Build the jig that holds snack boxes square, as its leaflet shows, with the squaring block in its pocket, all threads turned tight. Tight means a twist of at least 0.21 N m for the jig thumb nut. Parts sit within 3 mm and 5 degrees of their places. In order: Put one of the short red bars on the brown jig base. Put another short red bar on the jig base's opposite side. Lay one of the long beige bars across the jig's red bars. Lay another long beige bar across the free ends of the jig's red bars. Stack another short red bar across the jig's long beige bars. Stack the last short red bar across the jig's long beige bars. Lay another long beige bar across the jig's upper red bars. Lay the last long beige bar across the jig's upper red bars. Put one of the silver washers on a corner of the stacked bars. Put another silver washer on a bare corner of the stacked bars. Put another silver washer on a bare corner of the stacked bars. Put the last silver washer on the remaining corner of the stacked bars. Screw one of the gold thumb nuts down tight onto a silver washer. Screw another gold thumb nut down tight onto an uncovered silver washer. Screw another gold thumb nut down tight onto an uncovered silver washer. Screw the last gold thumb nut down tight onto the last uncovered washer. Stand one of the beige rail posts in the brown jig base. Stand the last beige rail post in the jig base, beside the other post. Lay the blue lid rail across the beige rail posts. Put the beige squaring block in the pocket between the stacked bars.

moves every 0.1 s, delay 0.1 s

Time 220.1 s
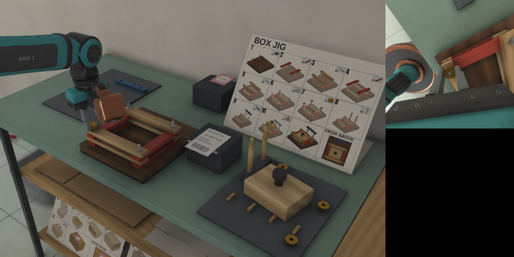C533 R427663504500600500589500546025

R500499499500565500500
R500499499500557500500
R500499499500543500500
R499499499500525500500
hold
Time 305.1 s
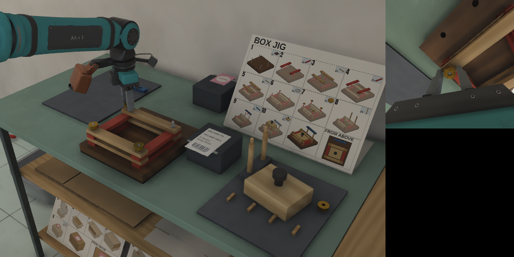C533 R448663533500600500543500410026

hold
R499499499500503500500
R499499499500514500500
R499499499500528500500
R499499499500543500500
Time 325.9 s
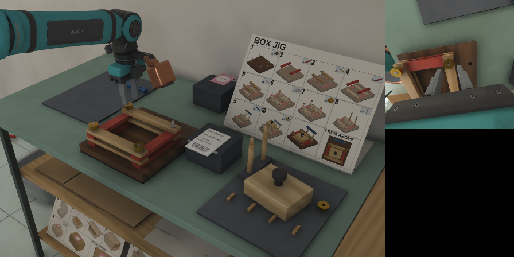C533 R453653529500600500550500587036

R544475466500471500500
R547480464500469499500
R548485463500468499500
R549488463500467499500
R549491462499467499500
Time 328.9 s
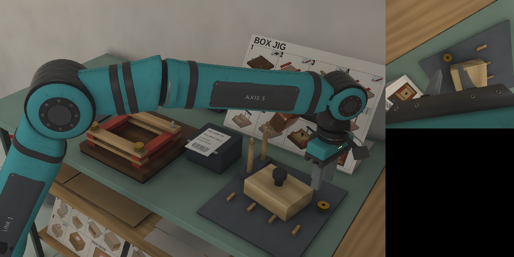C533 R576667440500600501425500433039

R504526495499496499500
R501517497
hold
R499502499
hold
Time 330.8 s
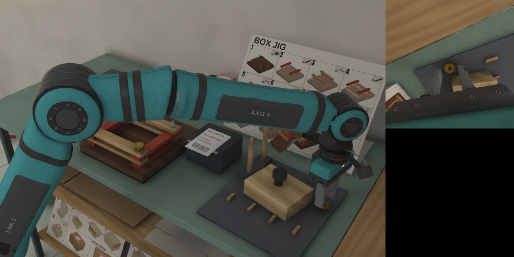C533 R577675439500600500428500431039

R499505499
R498505499
R498504499
R499504500
R499505500
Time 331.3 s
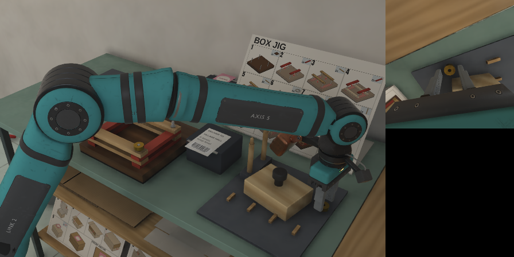C533 R577678439500600500428500431039

R499505500
R499505500
R499504500
R499503500
R499502499
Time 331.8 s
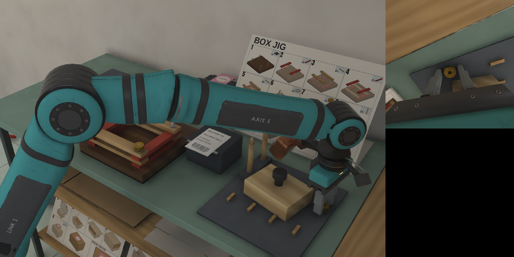C533 R577681439500600500428500431039

hold
hold
R499498500500500500461
hold
hold
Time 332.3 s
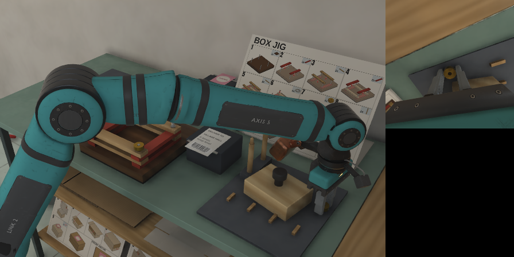C533 R577681439500600500428500431026

hold
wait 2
R498492500
R498484500
R496470501501499500500
R494457503501498500500
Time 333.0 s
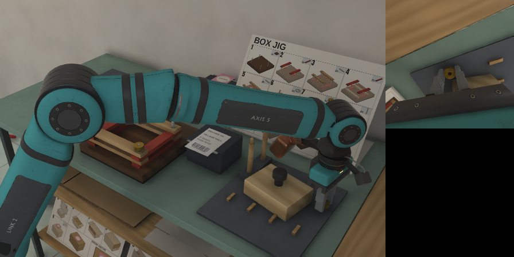C533 R577677439500600500428500431025

R488445508500496500500
R480439513500493500500
R470442520500490500500
R462448526500488500500
R455457532500485500500
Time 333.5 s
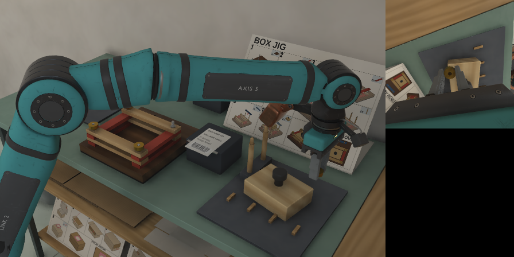C533 R567654446500600500436500423025

R451465535500484500500
R447473538500482500500
R445479539500482500500
R444485540500481501500
R443489540500481501500
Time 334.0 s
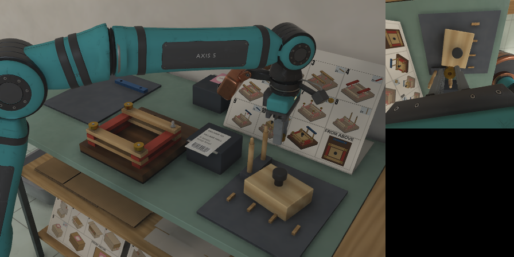C533 R545643462501600500459500409025

R443493540500481501500
R442496540501481500500
R443498540501481500500
R443499541501481501500
R443500541500481501500
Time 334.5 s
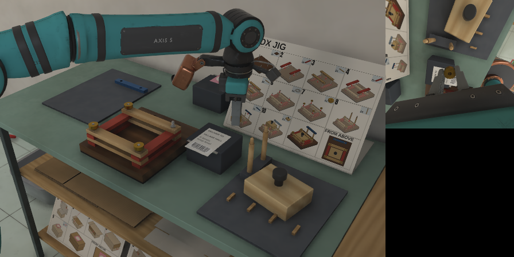C533 R521641480501600500487500401025

R443501541500480501500
R443502540500480500500
R443504540501481500500
R446507538501482500500
R451509535501484501500
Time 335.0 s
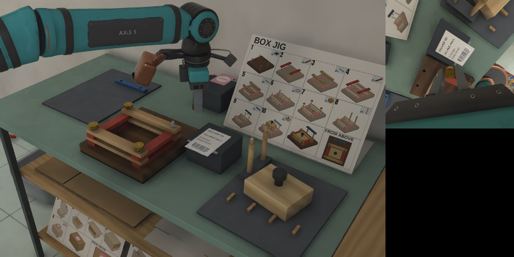C533 R496643497501600500516500401025

R460512529500486501500
R469514522500489501500
R479513514
R488511507501497500500
R495506503
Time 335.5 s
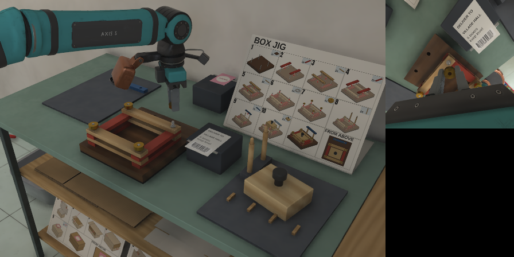C533 R484649506500600500530500405025

hold
hold
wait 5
R499501499
R499503499
R499508499
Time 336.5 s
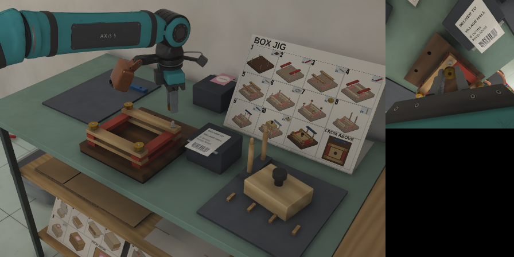C533 R484651506500600500530500405025

R499511500
R499514500
R498515500
R498514499
R499512499
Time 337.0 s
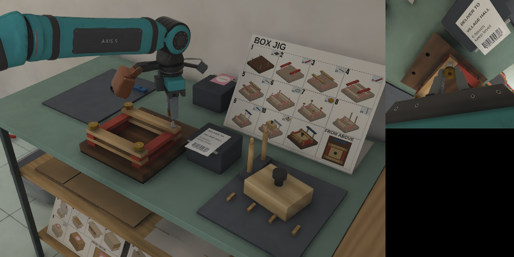C533 R484656507500600500530500405025

R499510500
R499509500
R499508500
R499506499
R499503499
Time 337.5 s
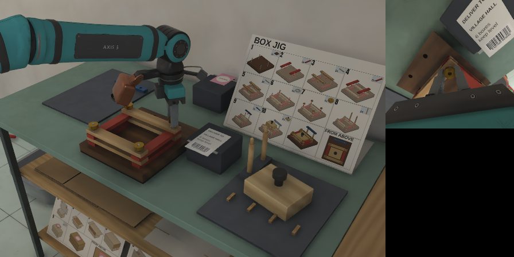C533 R484661507500600500530500405025

R499501499
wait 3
R499499500
hold
hold
R499499500500513500500
R499499500500528500500
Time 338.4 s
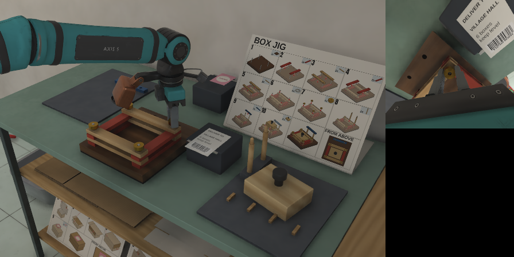C533 R484662506500600500527500404025

R499499500500545500500
R499499500500556500500
R499499500500562500500
R499499500500565500500
R499499500500565500500
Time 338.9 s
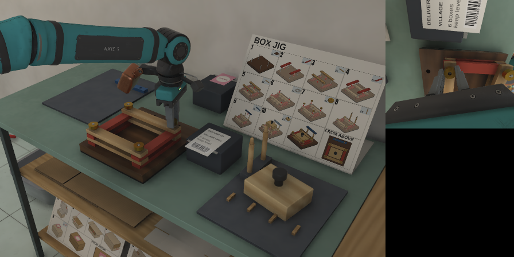C533 R484662506500600500448500414025

R499499500500565500500
R499499500500565499500
R499499500500566499500
R499499500501566499500
R499499500501565499500
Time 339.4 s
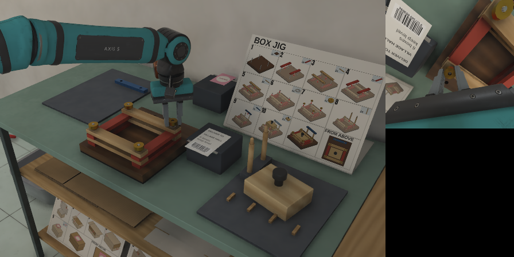C533 R483662506499600500400499497025

R499499500500565499500
R499499500500565499500
R500499500500565499500
R500499500500565499500
R500499500500566499500
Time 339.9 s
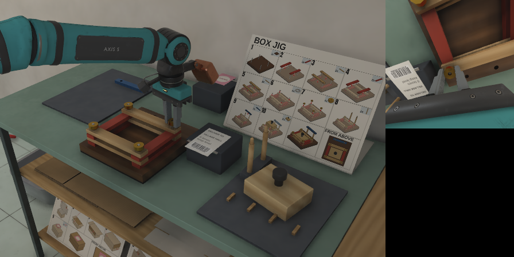C533 R483662506499600500442500582025

R500499500500566499500
R500499500500565499500
R500499500499565499500
R500499500499565500500
R500499500500566500500
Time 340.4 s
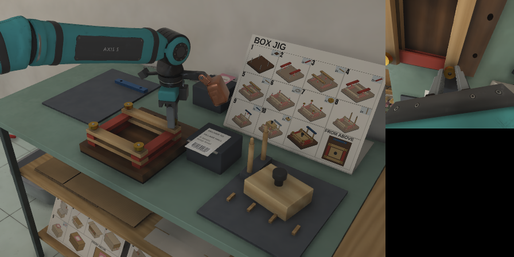C533 R483662506500600500537500593025

R500499500500565500500
R500499500499565500500
R500499500499565500500
R500499499500566500500
R499499499500566500500
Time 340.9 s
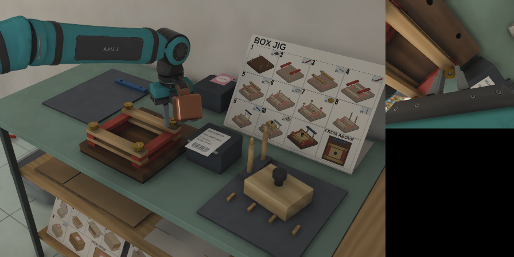C533 R483662507500600500598500519025

R499499499500564500500
R499499499500557500500
R499499499500546500500
R499499499500529500500
R499499499500514500500
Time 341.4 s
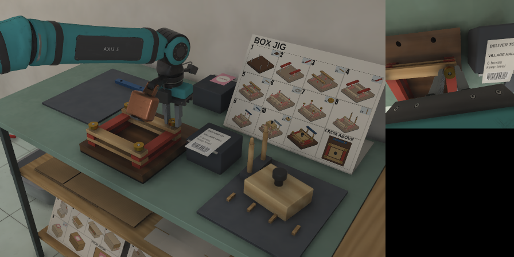C533 R484662507500600500583500444025

hold
hold
hold
R499499500500500500510
R499499500500500500509
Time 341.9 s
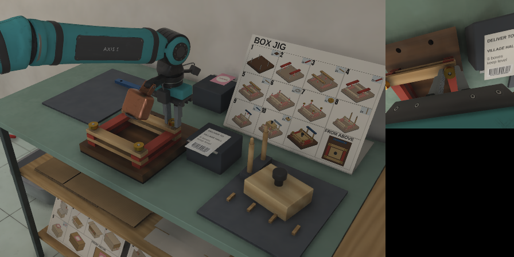C533 R484663506500600500580500440036

R499499500500498500500
R499499499500486500500
R499499499500472500500
R499499499500455500500
R499499500500442500500
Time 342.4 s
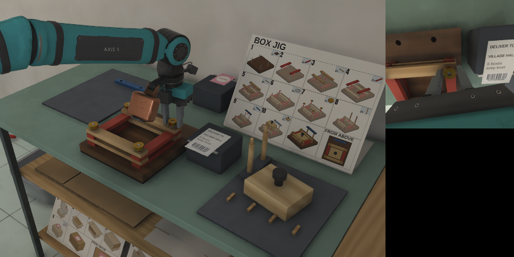C533 R484663506500600500594500465034

R499498500500434500500
R499498500500432500500
R499498500500432499500
R499499500500432499500
R499499499500431499500
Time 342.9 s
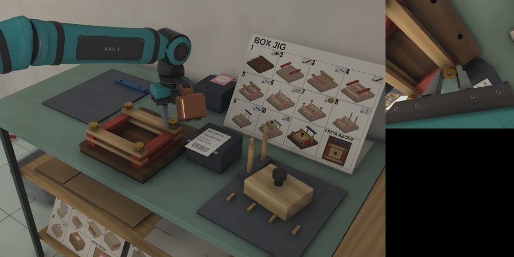C533 R484663507500600500579500561034

R499499499500431500500
R499499499500431500500
R499499500501432500500
R499498500501432500500
R499498499501432500500
